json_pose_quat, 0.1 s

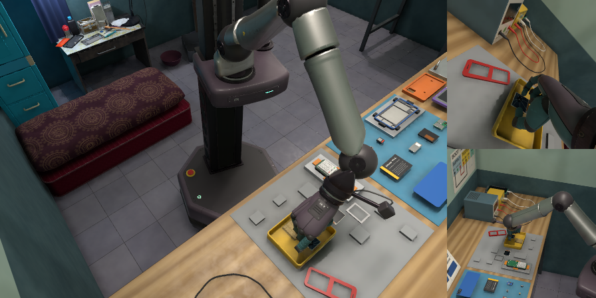R 649 -33 829, 0 0 -100, 33 -95 0, 17, tips 17 24 107, 19 68 108, 7 45 63, -10 42 56, -22 42 51. Base. Camera 886 -327 1550, -62 21 -76, 34 94 -2
{"arm": {"position": [0.649, -0.033, 0.829], "rotation": [0.000, -0.986, -0.165, -0.001], "gripper": 0.017, "thumb": [0.017, 0.024, 0.107], "index": [0.019, 0.068, 0.108], "middle": [0.007, 0.045, 0.063], "ring": [-0.010, 0.042, 0.056], "little": [-0.022, 0.042, 0.051]}, "base": [0.000, 0.000, 0.000]}

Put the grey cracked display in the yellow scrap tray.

{"arm": {"position": [0.648, -0.033, 0.810], "rotation": [-0.002, -0.986, -0.165, 0.000], "gripper": 0.002, "thumb": [0.018, 0.039, 0.101], "index": [0.021, 0.052, 0.100], "ring": [-0.011, 0.042, 0.057], "little": [-0.021, 0.042, 0.050]}}
